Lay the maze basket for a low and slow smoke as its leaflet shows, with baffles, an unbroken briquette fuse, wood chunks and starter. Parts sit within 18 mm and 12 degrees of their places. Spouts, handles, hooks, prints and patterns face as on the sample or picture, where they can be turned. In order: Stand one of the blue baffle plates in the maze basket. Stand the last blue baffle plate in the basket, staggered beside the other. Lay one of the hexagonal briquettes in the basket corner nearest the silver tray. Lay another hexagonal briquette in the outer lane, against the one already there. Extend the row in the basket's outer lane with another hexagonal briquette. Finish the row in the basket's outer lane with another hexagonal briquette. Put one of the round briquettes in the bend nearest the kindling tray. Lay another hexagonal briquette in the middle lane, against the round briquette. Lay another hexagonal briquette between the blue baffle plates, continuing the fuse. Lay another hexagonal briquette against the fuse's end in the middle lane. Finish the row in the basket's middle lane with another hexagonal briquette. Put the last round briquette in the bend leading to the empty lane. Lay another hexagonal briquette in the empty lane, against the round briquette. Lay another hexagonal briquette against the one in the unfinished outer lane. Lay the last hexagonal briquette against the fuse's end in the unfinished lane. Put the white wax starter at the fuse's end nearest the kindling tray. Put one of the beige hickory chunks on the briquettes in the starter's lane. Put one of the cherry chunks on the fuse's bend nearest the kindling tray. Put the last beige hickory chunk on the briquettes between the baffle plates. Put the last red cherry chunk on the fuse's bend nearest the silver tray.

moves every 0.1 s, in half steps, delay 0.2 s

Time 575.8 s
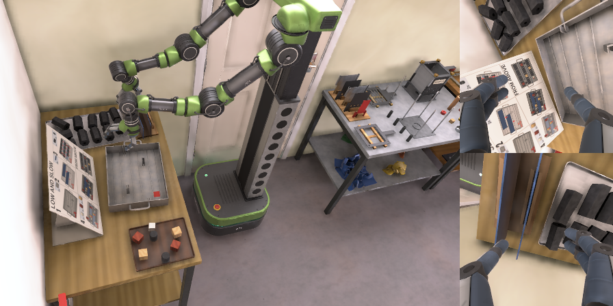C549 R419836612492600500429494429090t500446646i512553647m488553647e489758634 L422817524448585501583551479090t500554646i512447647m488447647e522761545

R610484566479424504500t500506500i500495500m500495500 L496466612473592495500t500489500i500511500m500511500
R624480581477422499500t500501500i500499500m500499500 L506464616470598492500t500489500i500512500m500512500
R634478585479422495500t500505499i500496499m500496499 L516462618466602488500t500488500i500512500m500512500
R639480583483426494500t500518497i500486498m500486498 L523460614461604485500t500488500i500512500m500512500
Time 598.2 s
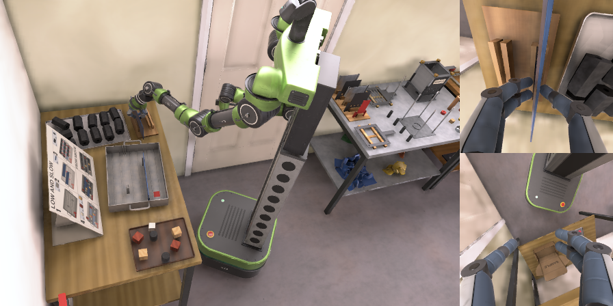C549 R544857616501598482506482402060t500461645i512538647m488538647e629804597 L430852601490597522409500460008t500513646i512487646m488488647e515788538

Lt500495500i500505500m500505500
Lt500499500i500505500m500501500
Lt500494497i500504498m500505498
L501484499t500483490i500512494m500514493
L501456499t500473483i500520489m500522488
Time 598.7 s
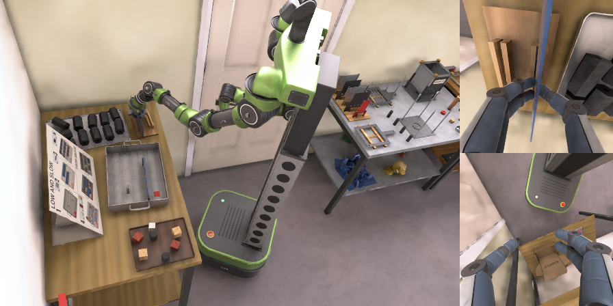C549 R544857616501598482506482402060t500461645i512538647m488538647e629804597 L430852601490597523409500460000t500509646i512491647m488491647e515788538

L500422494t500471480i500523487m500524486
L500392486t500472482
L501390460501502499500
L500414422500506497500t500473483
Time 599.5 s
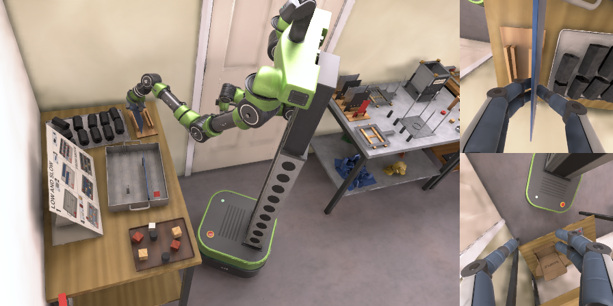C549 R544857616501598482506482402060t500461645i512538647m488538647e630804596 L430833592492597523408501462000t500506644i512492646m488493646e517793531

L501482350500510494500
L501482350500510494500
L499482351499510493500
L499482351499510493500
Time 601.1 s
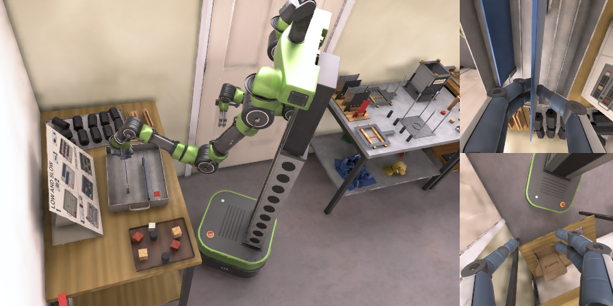C549 R543857615502598483506482402060t500461645i512538647m488538647e629804597 L429836520507597522403512478000t500506644i512492646m488493646e524804500

hold
hold
L503494503
hold
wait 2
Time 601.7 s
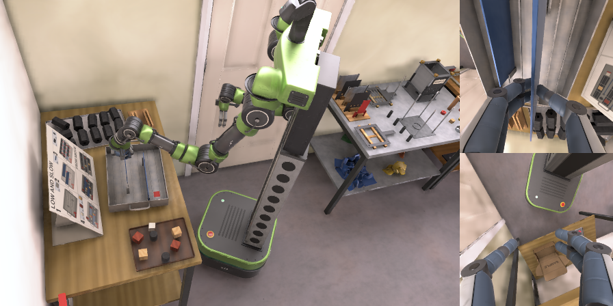C549 R543857615502598483506483402060t500461645i512538647m488538647e629804597 L429836520507597522403512477000t500506644i512492646m488493646e524804500

L503504500501502501500
L501512499
L504520499501502501500
L503522500
L501522501
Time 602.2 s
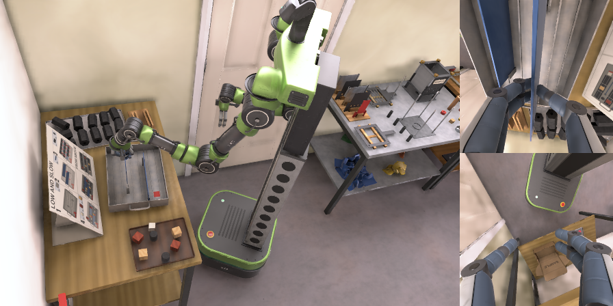C549 R543857615502598483506483402060t500461645i512538647m488538647e629804597 L429838520507597522403512478000t500506644i512492646m488493646e525804500

L501522501
L501522501501500501500
L503524500504500502500
L504532499
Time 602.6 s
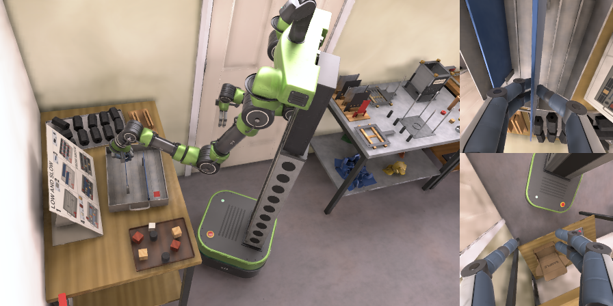C549 R543857615502598483506483402060t500461645i512538647m488538647e629804597 L429842520507597522403511479000t500506644i512492646m488493646e526805500

L503540497507500502500
L503548497507500502500
L503548497507500502500
L504534499
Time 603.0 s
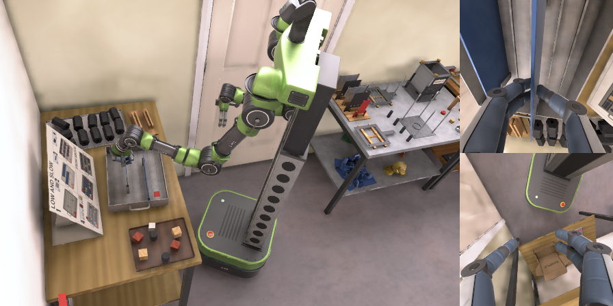C549 R543857615502598483506483402060t500461645i512538647m488538647e629804597 L429848520506597525403511479000t500506644i512492646m488493646e527806500

Lt500475485i500524486m500525486
hold
hold
hold
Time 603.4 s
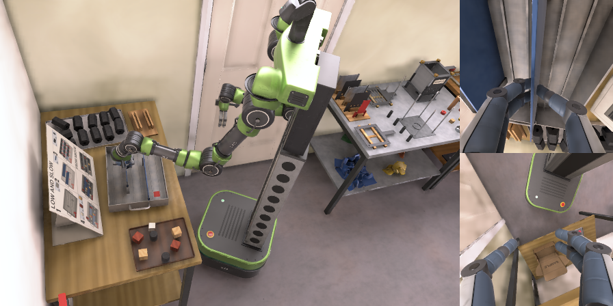C549 R543857615502598483506483402060t500461645i512538647m488538647e629804597 L429854520506596527403511479000t500506644i512493646m488493646e529806499

hold
Rt500496500i500504500m500504500 L500498500t500480489i500518490m500519490
Rt500488500i500513500m500513500 Lt500493497i500507497m500507497
Rt500488500i500513500m500513500 Lt500501500i500499500m500499500
Rt500491500 Lt500502500i500498500m500498500
L503500500t500503500i500497500m500497500
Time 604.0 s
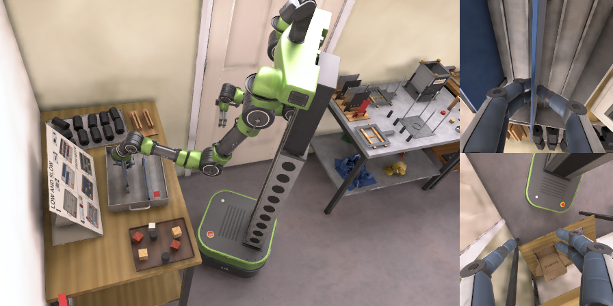C549 R543857615502598483506483402063t500459645i512540647m488540647e629804597 L429854520505596527403511479000t500506644i512492646m488493646e529806499

Lt500504500i500496500m500496500
Lt500510500i500491500m500491500
Li500493500
Lt500507501
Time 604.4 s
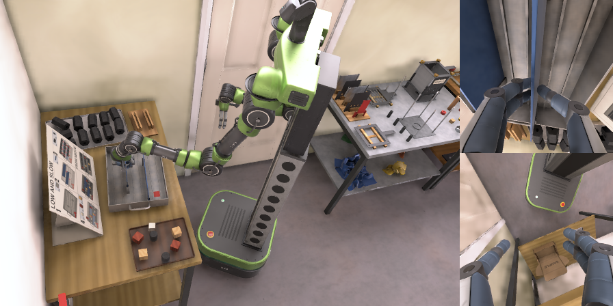C549 R544857615502598483506482402086t500448646i512551647m488551647e629804597 L429854520505596527403511479004t500510645i512489646m488489647e529806499

Li500498500
R503494500 L503494500
R505472509506504500500 L503476500
R509444521514508500500 L503452500
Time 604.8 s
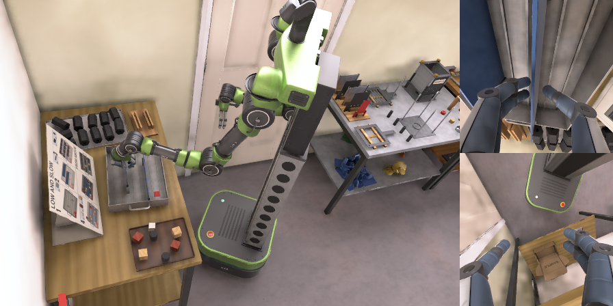C549 R544857615502598483506483402086t500448646i512551647m488551647e629804597 L429854520505596527403511479020t500519645i512482646m488482647e529806499

R515406539523514501500 L504430499
R521380557528520501500 L514416498499498501500
R528380584527530499500 L548414496496492501500
R536400607523538498500 L585420494490488501500
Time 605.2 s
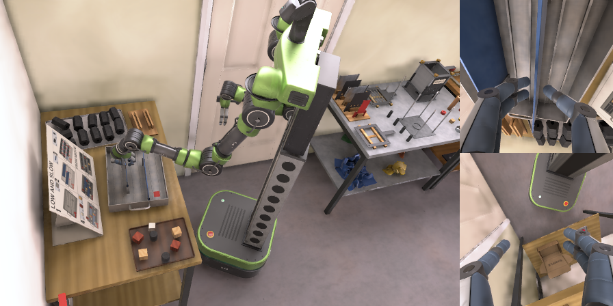C549 R544850618501599489503489401086t500448646i512551647m488551647e630804597 L429848520505596527403511479021t500520646i512482646m488481647e528806499

R540436620507544499500 L611436491487484501500
R542466626493544501500 L623452490487482501500
R540488620482542504500 L632468488486480500500
R536496607473536509500 L645480489483478500500
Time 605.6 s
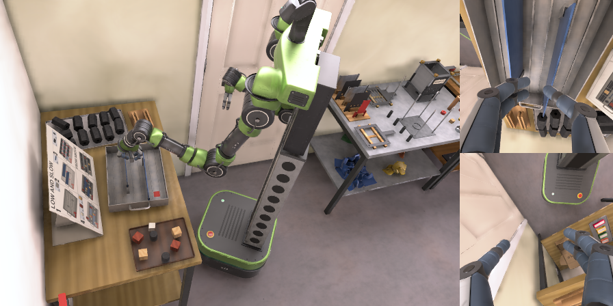C549 R549833634500600500484500401086t500448646i512551647m488551647e624806591 L440835519503597523404509473021t500520646i512482646m488481647e536808499

R528500581473528509500 L657490488482476498500
R519500551 L664496487480476500500
L667498484480476500500
R506498506499502501500 L663498483482478498500
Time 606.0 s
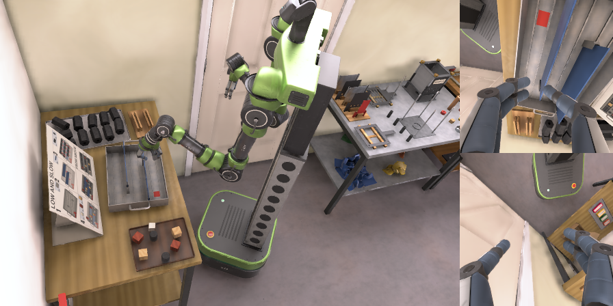C549 R554831650496599489465489407086t500448646i512551647m488551647e607810587 L459831517500599516407506463021t500520646i512482646m488481647e554812497

R503498500 L648498484483480497500
L619500486486482497500
L582500491
L547500494494492497500
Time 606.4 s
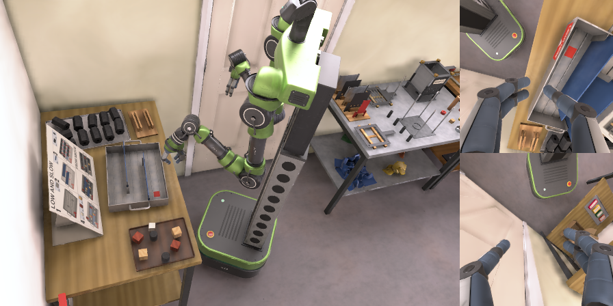C549 R555831654493598484461483410086t500448646i512551647m488551647e603810588 L488831515499600505414501449021t500520646i512482646m488481647e576810489

hold
L507500499499498499500
hold
hold
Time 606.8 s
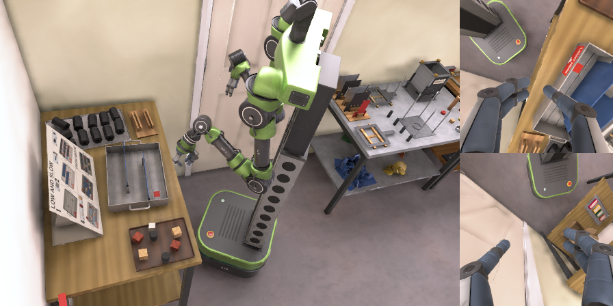C549 R555831654493599484461483410086t500448646i512551647m488551647e603810588 L498831513499600500417500444021t500520646i512482646m488481647e582809483

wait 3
L500502500
R501500501
L501502499
hold
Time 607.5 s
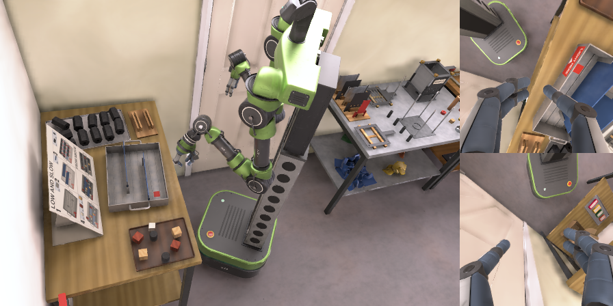C549 R555831654493599484461483410086t500448646i512551647m488551647e603810588 L498831513500600500417500444021t500520646i512482646m488481647e582809483

hold
R501498499
hold
B500500503
B501499509
B501498516
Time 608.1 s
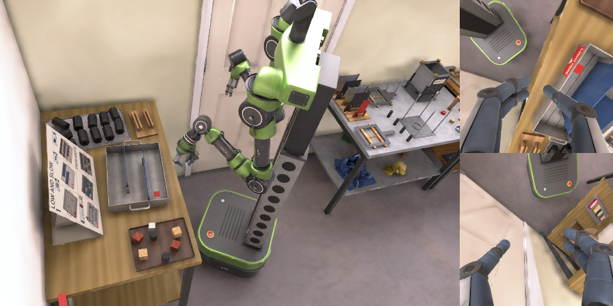C549 R555831654493599484461483410086t500448646i512551647m488551647e603810588 L498831513500600500417500444021t500520646i512482646m488481647e582809483

B502497522
B503496529
B503495536
B503495542
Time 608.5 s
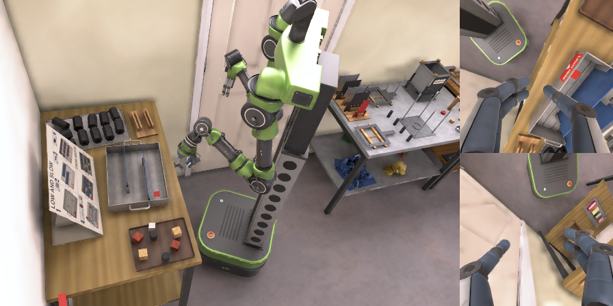C549 R549831653494599484466483408086t500448646i512551647m488551647e601810589 L500831509500600500420500440021t500520646i512482646m488481647e585809483

B504494547
B505493553
B505493558
B505492563
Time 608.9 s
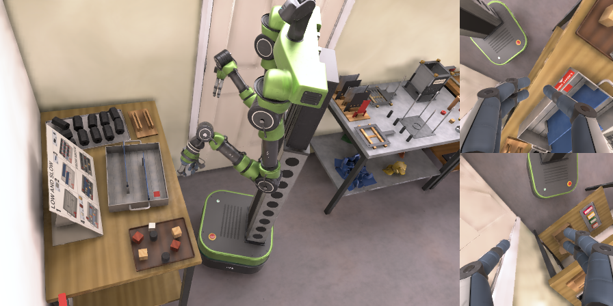C549 R534831649496599483479483404086t500448646i512551647m488551647e594810592 L504831499500600500429500430021t500520646i512482646m488481647e591809485

B506491567
B507491571
B507491574
B507491577
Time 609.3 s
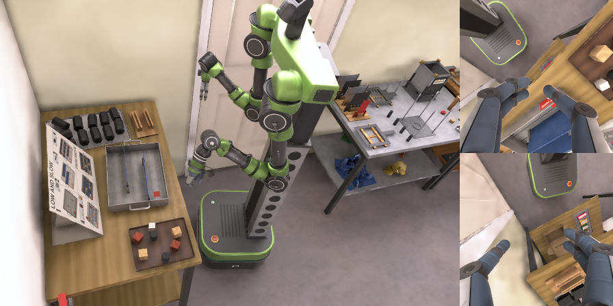C549 R513831638500599483498483401086t500448646i512551647m488551647e583810595 L513831487500600500444500417021t500520646i512482646m488481647e601809489

B507490580
B507490582
B507490583
B508490584
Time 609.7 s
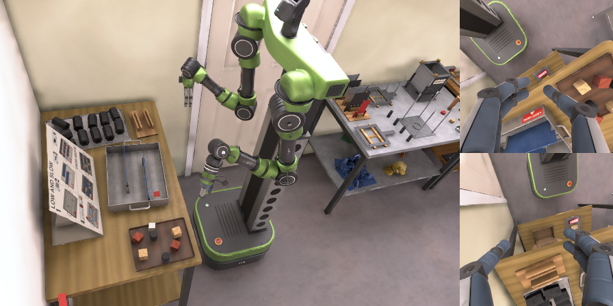C549 R490831621504599483521483404086t500448646i512551647m488551647e569810596 L527831473500600500465500406021t500520646i512482646m488481647e611809497

B508489584
B508489584
B507490583
B507490581
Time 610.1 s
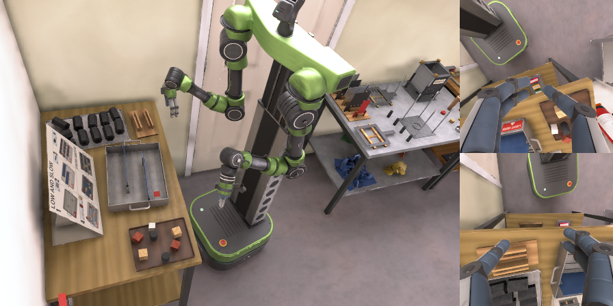C549 R472831597508599485545483412086t500448646i512551647m488551647e555810592 L544831463500600500490500400021t500520646i512482646m488481647e620809507

B507490579
B507490576
B507491573
B506492570
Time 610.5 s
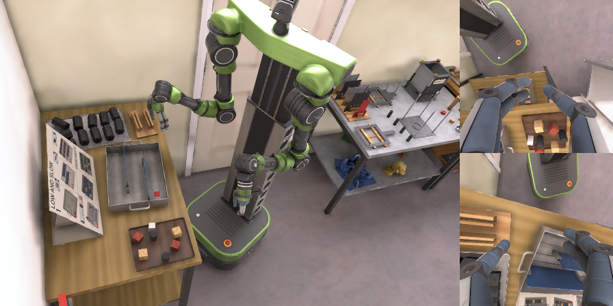C549 R460831570511599487565483426086t500448646i512551647m488551647e541810586 L563831458500600500515500401021t500520646i512482646m488481647e626809520

B506492566
B505492562
B505493557
B504494551
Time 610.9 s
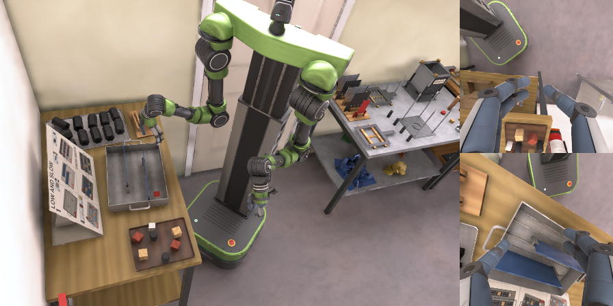C549 R456831548514599490578483439086t500448646i512551647m488551647e532810578 L578831457500600500533500406021t500520646i512482646m488481647e628809531

B504494545
B503495540
B503496534
B502496527
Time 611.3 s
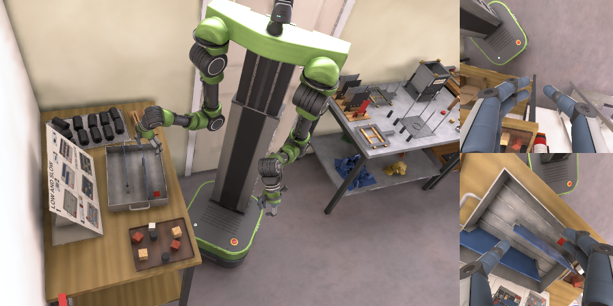C549 R456831527515599492587483454086t500448646i512551647m488551647e526810571 L592831459500600500549500413021t500520646i512482646m488481647e629809540

B502497520
B501498513
B501499507
hold
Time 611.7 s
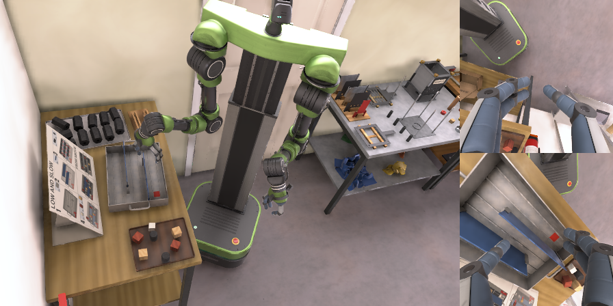C549 R457831518516599493590483461086t500448646i512551647m488551647e523810566 L598831461500600500555500417021t500520646i512482646m488481647e628809544

hold
R497500503
R476500515499500501500
R448502530498502504500
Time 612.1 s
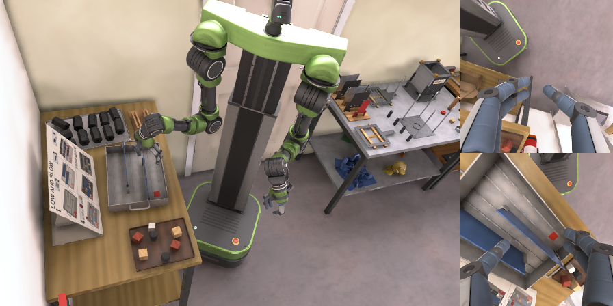C549 R457831517516599493591483461086t500448646i512551647m488551647e523810565 L598831461500600500556500417021t500520646i512482646m488481647e628809545

R411506552498502507500
R382508568498502510500
R362510582497502511500
R354510587497504514500
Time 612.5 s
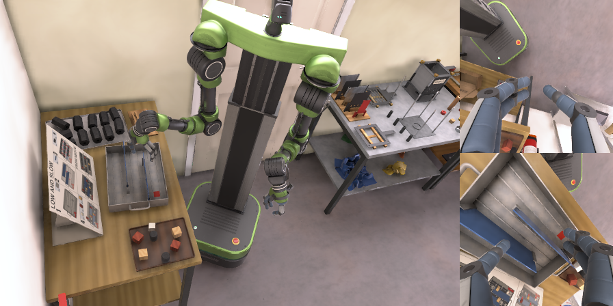C549 R448832522514599492591484461086t500448646i512551647m488551647e522811563 L598831461500600500556500417021t500520646i512482646m488481647e628809545

R348510590497504514500
R348510590497504514500
R348510590498504513500
R348510590500504514500
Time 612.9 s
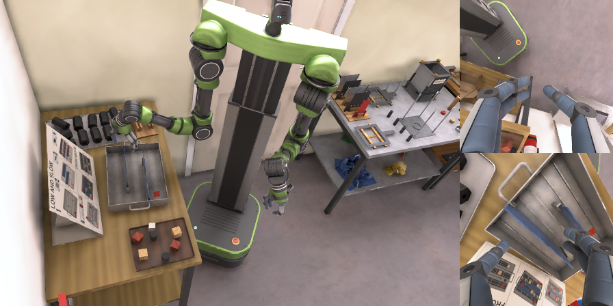C549 R424834535508599490591489460086t500448646i512551647m488551647e513812555 L598831461500600500556500417021t500520646i512482646m488481647e628809545

R348510590498504516500
R348508590498504516500
R348508590497504514500
R349508588497504514500
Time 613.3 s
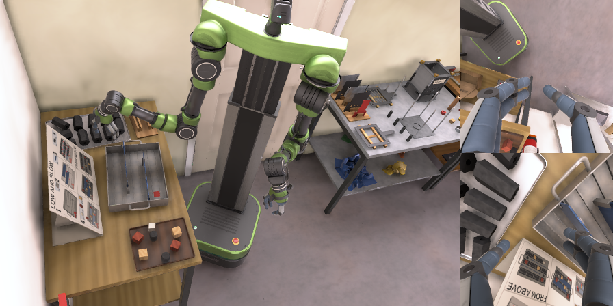C549 R399836550501599489590494458086t500448646i512551647m488551647e497811553 L598831461500600500556500417021t500520646i512482646m488481647e628809545

R349508588497506514500
R349508588498506516500
R349508588498506516500
R351510587500504514500
